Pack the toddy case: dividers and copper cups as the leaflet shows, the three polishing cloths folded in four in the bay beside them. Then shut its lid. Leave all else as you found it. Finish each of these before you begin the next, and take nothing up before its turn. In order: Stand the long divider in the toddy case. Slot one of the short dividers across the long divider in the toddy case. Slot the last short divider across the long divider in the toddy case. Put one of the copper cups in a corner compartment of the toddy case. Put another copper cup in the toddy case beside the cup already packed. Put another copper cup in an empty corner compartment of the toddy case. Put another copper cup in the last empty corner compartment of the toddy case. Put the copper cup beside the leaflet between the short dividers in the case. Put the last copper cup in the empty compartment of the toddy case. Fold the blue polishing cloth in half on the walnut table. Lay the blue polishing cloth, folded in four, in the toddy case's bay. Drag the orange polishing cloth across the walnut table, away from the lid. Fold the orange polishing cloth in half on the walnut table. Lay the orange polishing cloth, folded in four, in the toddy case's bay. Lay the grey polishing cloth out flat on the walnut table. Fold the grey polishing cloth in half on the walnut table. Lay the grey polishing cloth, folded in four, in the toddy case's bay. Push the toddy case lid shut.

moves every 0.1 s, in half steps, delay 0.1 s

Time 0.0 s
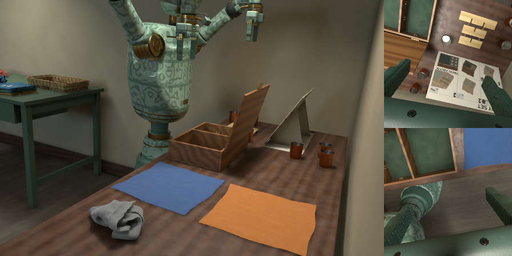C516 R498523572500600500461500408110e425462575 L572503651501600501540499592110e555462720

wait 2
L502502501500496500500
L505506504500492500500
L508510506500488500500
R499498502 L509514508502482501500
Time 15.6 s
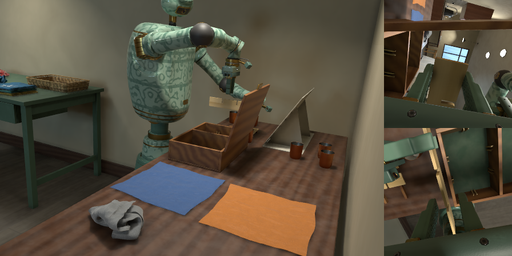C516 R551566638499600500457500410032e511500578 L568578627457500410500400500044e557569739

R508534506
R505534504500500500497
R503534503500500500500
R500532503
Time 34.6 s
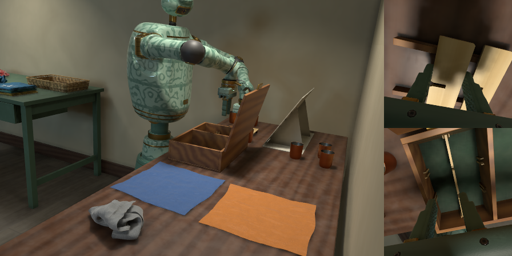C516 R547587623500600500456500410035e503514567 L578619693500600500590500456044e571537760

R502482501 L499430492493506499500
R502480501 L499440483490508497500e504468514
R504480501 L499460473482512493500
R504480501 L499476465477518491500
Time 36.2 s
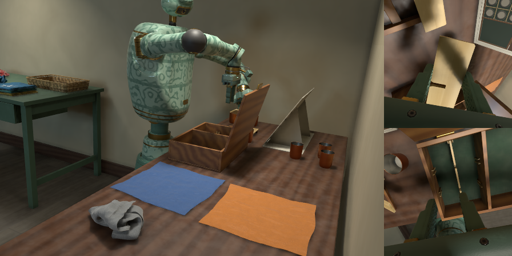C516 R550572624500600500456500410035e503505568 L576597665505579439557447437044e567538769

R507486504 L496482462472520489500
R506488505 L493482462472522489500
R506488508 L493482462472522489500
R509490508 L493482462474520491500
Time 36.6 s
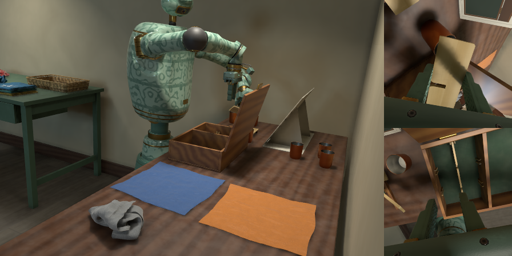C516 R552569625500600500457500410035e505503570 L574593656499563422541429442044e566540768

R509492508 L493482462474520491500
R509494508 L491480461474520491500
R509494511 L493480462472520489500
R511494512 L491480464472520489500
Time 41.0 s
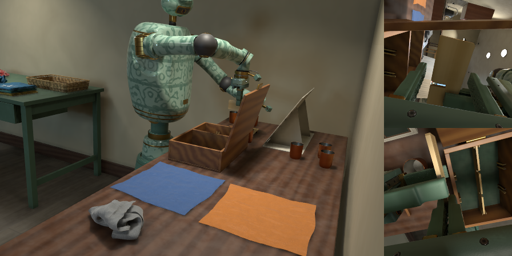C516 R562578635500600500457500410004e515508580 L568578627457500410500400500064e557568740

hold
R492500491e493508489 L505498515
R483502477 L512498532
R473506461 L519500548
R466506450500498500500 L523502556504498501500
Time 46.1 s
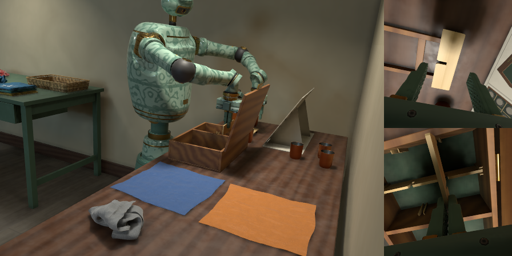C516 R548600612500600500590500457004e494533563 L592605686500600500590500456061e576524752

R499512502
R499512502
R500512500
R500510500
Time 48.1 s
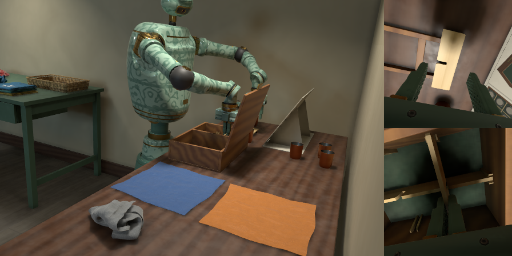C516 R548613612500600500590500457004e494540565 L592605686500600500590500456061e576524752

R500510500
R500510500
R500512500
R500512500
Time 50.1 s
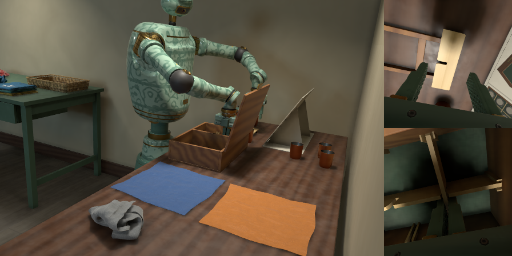C516 R548618612500600500590500457004e494543567 L592605686500600500590500456061e576524752

hold
hold
hold
R500500500
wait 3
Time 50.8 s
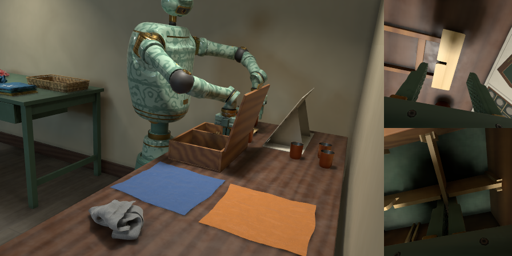C516 R548618612500600500590500457004e494543567 L592605686500600500590500456061e576524752

hold
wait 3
R500500500500500500520
hold
hold
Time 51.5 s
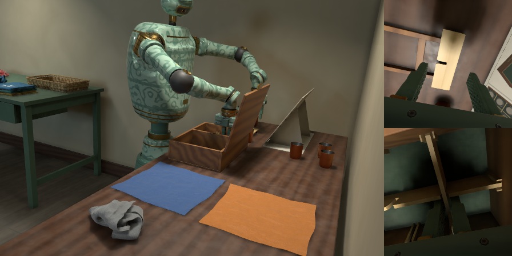C516 R548618612500600500590500457024e494543567 L592605686500600500590500456061e576524752

R499498502
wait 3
R498494499 L500510500
R498484499500500500503 L499520502
R500466500 L499534502
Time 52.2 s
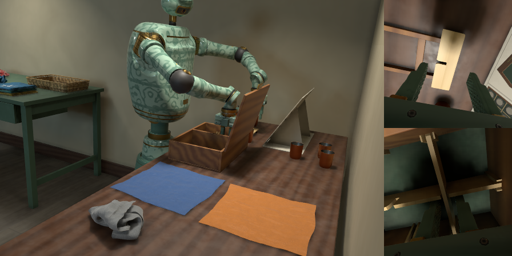C516 R548617612500600500590500457026e494542566 L592606686500600500590500456061e576525752

R499452502500500500503 L500542500
R499444502 L499548502
R499442502 L499548502
R499442502 L499548502
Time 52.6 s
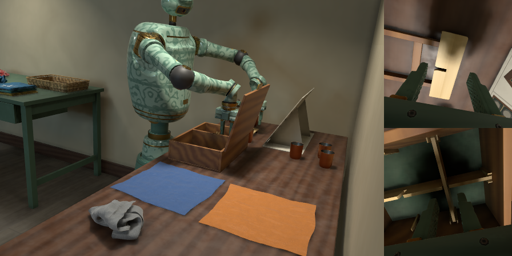C516 R548608612501600500590499457030e494536564 L592615686499600500590500456061e575530750

R498444499 L500546500
R498456499 L500536500
R499470502500500500503 L500524500
R499486502 L499510502
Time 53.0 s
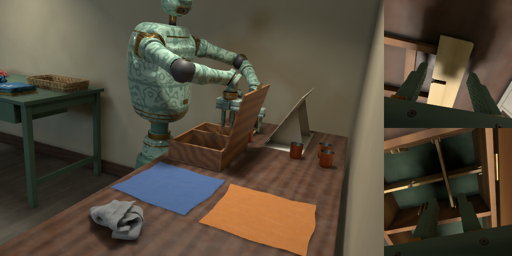C516 R548597612501600500590499457030e495531563 L592624686499600500590500456061e574535748

hold
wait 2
L500500500
hold
hold
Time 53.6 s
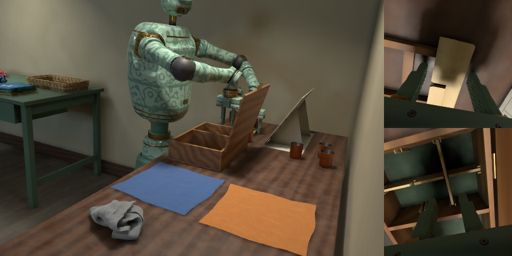C516 R548596612501600500590499457033e495530562 L592625686500600500590500456061e574535748

hold
L498498499501500498493
hold
L499498502500500500493
L499500502
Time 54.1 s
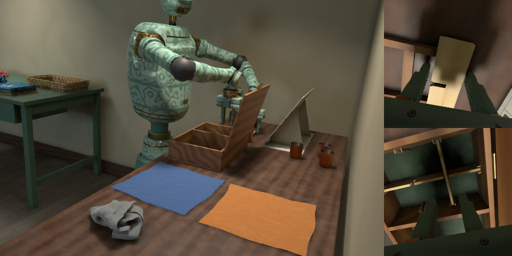C516 R548596612501600500590499457033e495530563 L592625686500600500590500456047e574535748

L500500500500500500493
hold
L500500500500500500493
hold
hold
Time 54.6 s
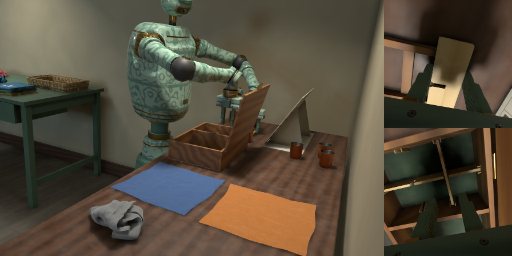C516 R548596612501600500590499457033e495530563 L592625686500600500590500456044e574535748

hold
R499496502500504500500 L499484502
R500492503500508500500 L496464502
R500488503500514500500 L496442502
R499486504500518500500 L496430502
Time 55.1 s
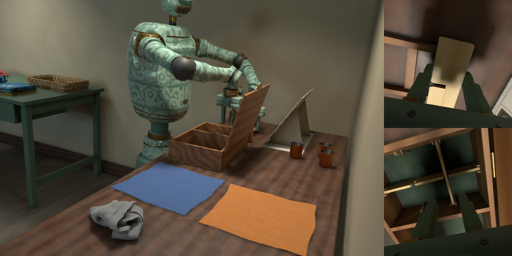C516 R548595612501600500588499452033e495529563 L591618687500600500590500456044e575532750

R499482504500522500500 L494426498496502499500
R499482504500524500500 L490430494491506498500
R500480506500524500500 L488448487485512496500
R499480507500524500500 L487464481480516493500
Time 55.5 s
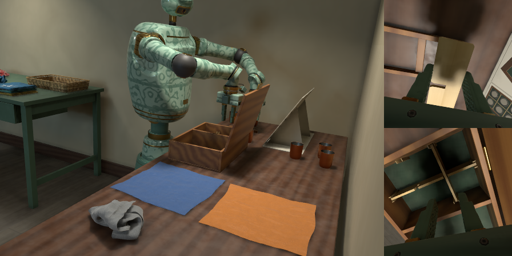C516 R548592613500600500579499438033e496526562 L590604685502600494588495452044e575525755

R500482506500524500500 L487476476474520491500e491496532
R499482504500526500500 L486480473472520489500
R499482504502526501500 L484482473472520489500
R500480506500524500500 L484482473472520489500
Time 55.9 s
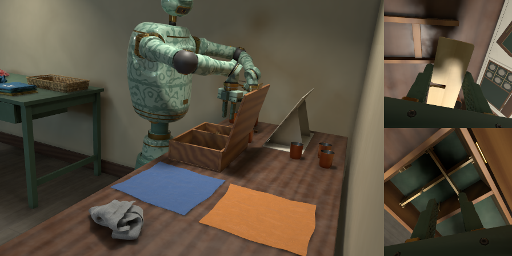C516 R548588614500600500566500425033e497523563 L587600680506597475579480443044e573525762

R500480506500524500500 L484482473472520489500
R500480506500524500500 L484480473472520489500
R499482504500524500500 L482480474472520489500
R499482504500524500500 L482480474472520489500
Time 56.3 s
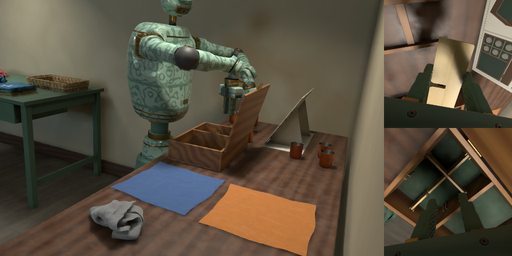C516 R549584615500600500554500416033e497520563 L584597675508590457570464438044e571527767

R499480504500524500500 L482480474472520492500
R500480506500526500500 L482478474472522492500
R500480506500526500500 L482478474472522489500
R499482504500524500500 L482478474472520489500
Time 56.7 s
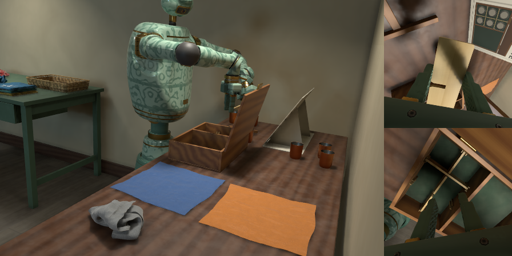C516 R549580616500600500536500407033e498515563 L580592669505578437556446437044e568530772

R499482504500524500500 L482480472472520489500
R499482504500524500500 L483482467472520489500
R500480506500524500500 L484484463472520489500e501510493
R500480506500524500500 L487484460472522492500
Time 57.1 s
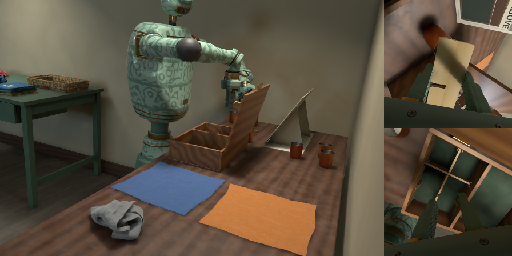C516 R549576617500600500519500402033e499512564 L576588662500564423543430442044e566533773

R500480506500524500500 L489486457472522492500
R499482504502524501500 L491488455472520489500
R499482504502524501500 L489488454472520489500
R500482506500526500500 L491486455472520489500
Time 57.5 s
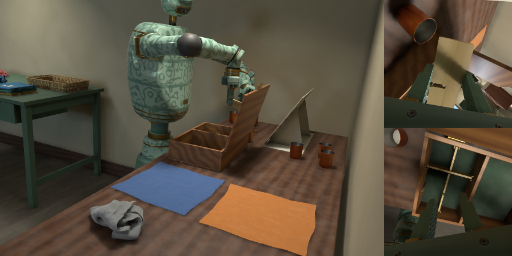C516 R549573618500600501501501400033e499508564 L574586653491548413530418452044e567538769

R500480506500526500500 L489486457472520489500
R500480506500524500500 L489486457471522491500
R504482508500524500500 L489486457471522491500
R508486515500524500500 L489486457471520488500
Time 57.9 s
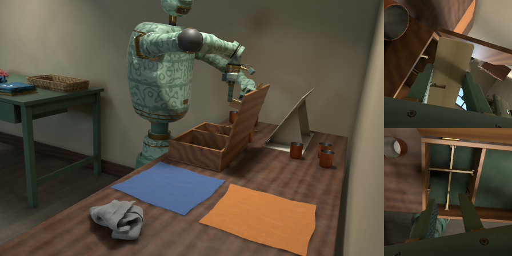C516 R550569619500600501483501401033e500503566 L572583643480531407518408465044e563553763

R516488524500522500500 L488486458471520488500
R525492532500520500500 L488486458472520489500
R533496541500520500500 L490486460472520489500
R539498546500520500500e542498546 L490488460472518489500
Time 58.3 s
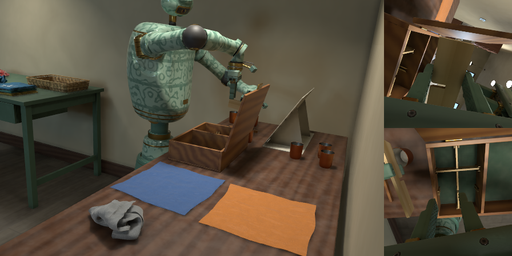C516 R554567625500600501468500405033e506501571 L570581635468514406508402483044e559563752

R538498545498518499500e541504545 L490488465474516491500
R532498540500514497500e530502536 L491490471478514492500
R522498529501510498500 L493492478485510493500
R516496519501506498500 L495492485491508495500
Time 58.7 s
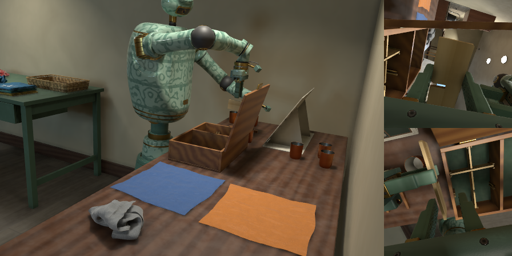C516 R561567634500600500458500409033e513501579 L568579628458501409501400498044e558568742

R506500508500504500500
R502500504
L500500500500500500500
hold
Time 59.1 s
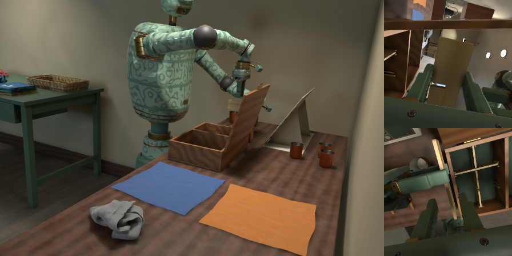C516 R562567635500600500456500410033e514501581 L568578627457500410500400500044e558567740

hold
R497506500500498500497
R496514499500498500494
R494524498498498499500
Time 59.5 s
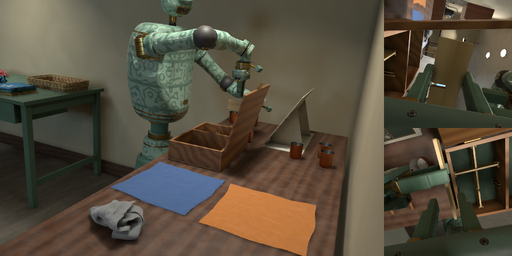C516 R562569635500600500457500410027e514502580 L568578627457500410501400500044e558567740

R494532498
R496534499
R497534500
R499526502
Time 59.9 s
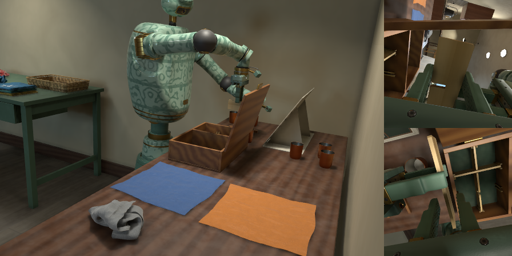C516 R561575634500600500458500409027e514506580 L568578627457500410501400500044e558567740

R500518500500500500497
hold
hold
hold
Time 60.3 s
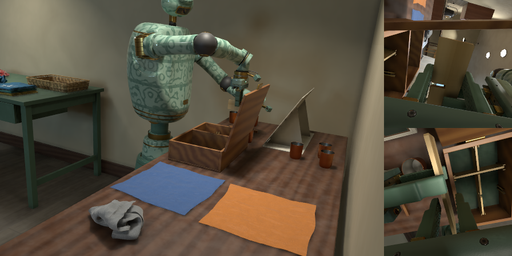C516 R561578634500600500458500409024e514507580 L568578627457500410501400500044e558567740

hold
hold
R499500502500500500476
hold
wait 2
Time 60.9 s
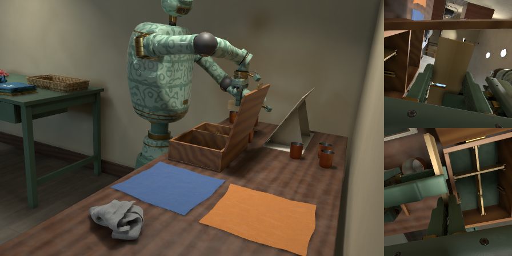C516 R561578635500600500458500409004e514507580 L568578627456500410500400500044e558567740

hold
hold
L500498500500498500520
hold
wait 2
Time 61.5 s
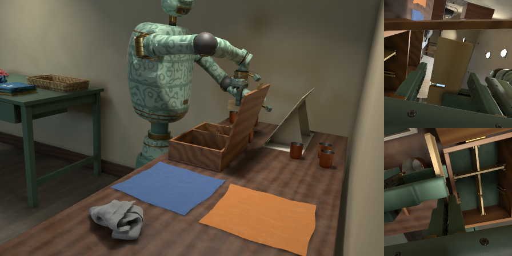C516 R561578635500600500457500409004e514507580 L568578627457500410500400500064e558567740

R500498500
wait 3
R491500492 L505500515
R481502482 L512500532
R469504471 L520502551
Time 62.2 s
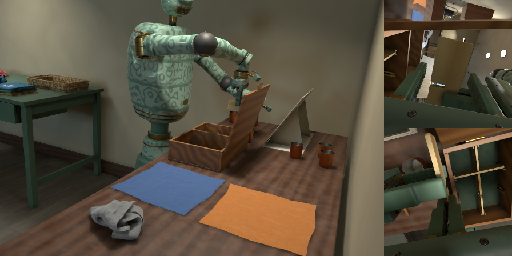C516 R561578633500600500458500409004e513507578 L569579629457500410500400500064e558567742

R463504463 L522502558503498500500
R457504458 L521502552510492503500
R457506458500498500500 L519504542520486507497
R462506465502492501500 L516508534526482509500
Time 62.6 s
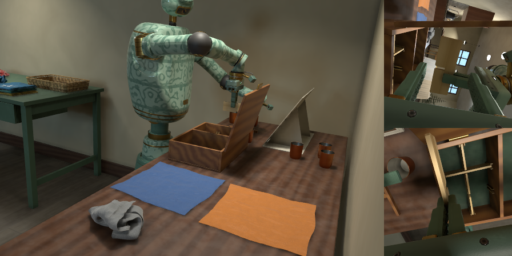C516 R553579626501600500458500409004e505507570 L574579640461504408502400495062e558565753

R470506474500486503500 L515510531528480511500
R479506485499482502500 L514510530528480511500
R484506494500478500500 L515508531528480511497
R488504498500476500500 L515508531529480509500
